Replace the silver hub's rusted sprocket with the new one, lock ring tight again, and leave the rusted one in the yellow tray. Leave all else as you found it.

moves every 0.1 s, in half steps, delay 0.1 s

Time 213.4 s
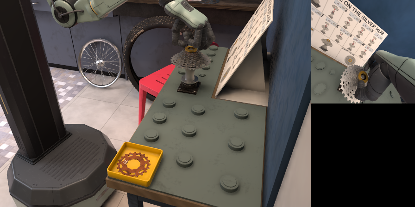C535 R528598462500600499593500464023t523527629i522586631m508553589r487548580e425574498

R500500498502430498500
R500498498502430498500
R500500500502426500500
R500500500502422500500
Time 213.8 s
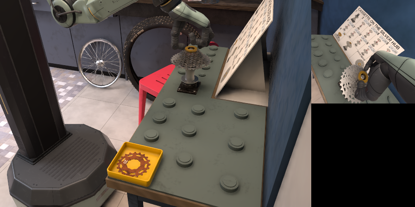C535 R528598462500600499598500518023t523527629i522586631m508553589r487548580e427572491

R500500498502422500500
R500498498502420500500
R500498500502420502500
R500498500502422502500
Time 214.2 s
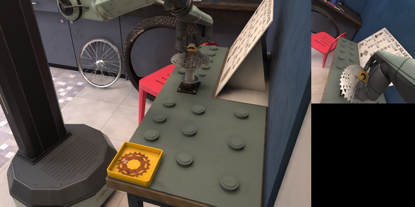C535 R528598462500600500564500577023t523527629i522586631m508553589r487548580e441560479

R500498500500426500500
R500498502500430500500
R500498502500452502500
hold
